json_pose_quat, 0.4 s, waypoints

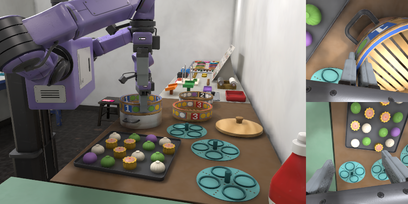R 374 -316 1179, 0 0 -100, 0 100 0, 94. L 362 13 986, 0 0 -100, -21 98 0, 11. Base. Camera 396 -1025 1303, 1 96 -27, 100 -1 0
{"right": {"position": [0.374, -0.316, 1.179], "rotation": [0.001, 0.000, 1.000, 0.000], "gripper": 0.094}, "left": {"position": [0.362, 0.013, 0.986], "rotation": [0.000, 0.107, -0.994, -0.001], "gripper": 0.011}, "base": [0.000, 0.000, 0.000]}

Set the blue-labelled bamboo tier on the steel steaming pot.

{"right": {"position": [0.374, -0.317, 1.179]}, "left": {"position": [0.362, 0.013, 0.982], "rotation": [0.000, 0.107, -0.994, -0.003], "gripper": 0.029}}
